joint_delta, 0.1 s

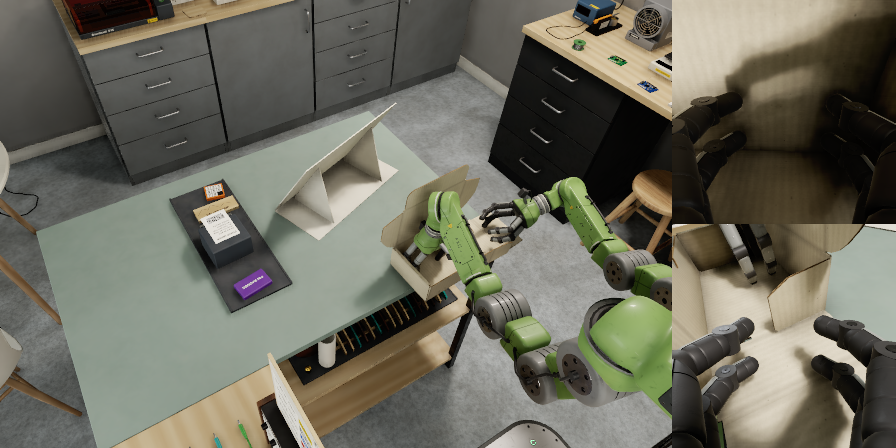R joints 20 14 32 47 105 -115 46, 609 -147 908, 27 88 -40, 93 -34 -11, 46, tips 18 -31 147, 18 31 146, -18 31 146, -18 -31 146. L joints -12 22 42 40 40 -120 -34, 631 81 880, 13 0 -99, -5 100 -1, 65, tips 18 41 147, 18 -41 147, -18 -40 146, -18 41 147. Torso joints 697. Base. Camera -27 791 2075, 57 -35 -75, -51 -86 1

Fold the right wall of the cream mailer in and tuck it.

R546501517483552393508499t500501500i500499500m500499500r500500500 L497494478506476532486508t499500501i500492502m500500500r500500500 T499 B500500500
